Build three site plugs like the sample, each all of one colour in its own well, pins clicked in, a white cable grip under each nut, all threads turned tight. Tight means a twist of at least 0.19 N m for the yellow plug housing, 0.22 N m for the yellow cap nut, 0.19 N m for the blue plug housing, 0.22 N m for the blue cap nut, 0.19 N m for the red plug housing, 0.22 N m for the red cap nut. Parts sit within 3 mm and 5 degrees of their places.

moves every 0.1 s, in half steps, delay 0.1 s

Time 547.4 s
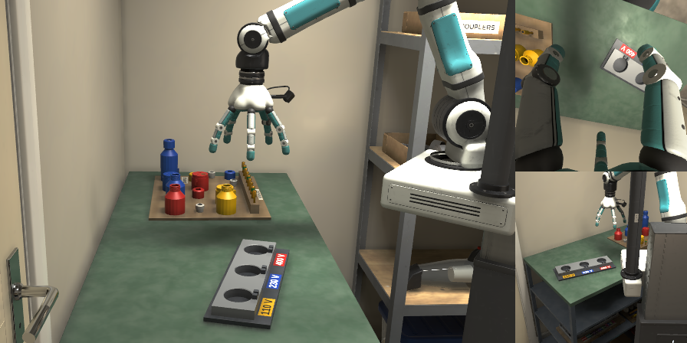C516 R498578580500600500446500416158t500410647i585472647m553573647r447573647l415472647e592474579

B518485500
B515487500
hold
hold
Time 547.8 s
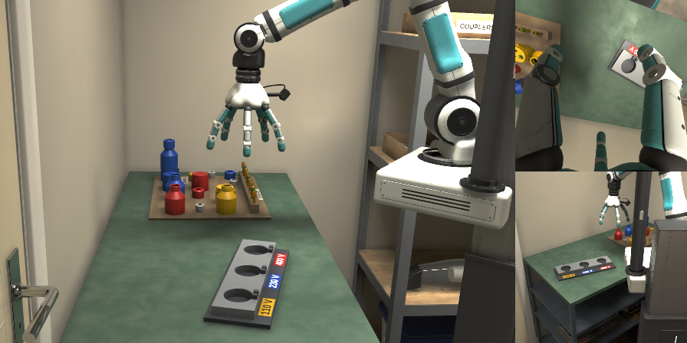C516 R496578589500600500445500416158t500410647i585472647m553573647r447573647l415472647e590473586

hold
hold
hold
hold
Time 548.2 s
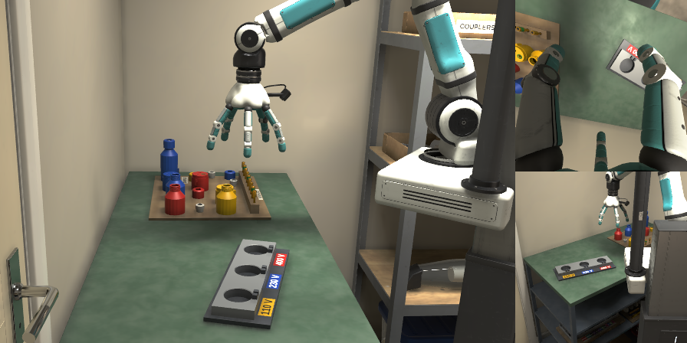C516 R496578587500600500446500416158t500410647i585472647m553573647r447573647l415472647e590474586

hold
hold
R497492513500502500500
R493490532500504500500t500502500i498501500m499499500r501499500l502501500
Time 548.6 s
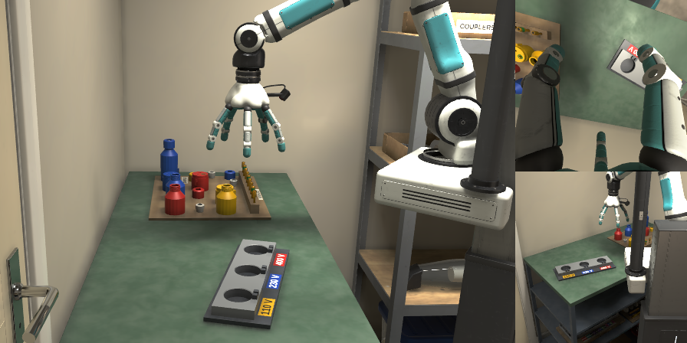C516 R496578588500600500445500416158t500410647i585472647m553573647r447573647l415472647e589474586

R481502564500512503500t500505500i495502500m497496500r503496500l505502500
R469520592500520503500t500508500i492503500m495493500r505493500l508503500
R461534609500528503500t500510500i491503500m494492500r506492500l509503500
R459542612502532504500t500510500i491503500m494492500r506492500l509503500
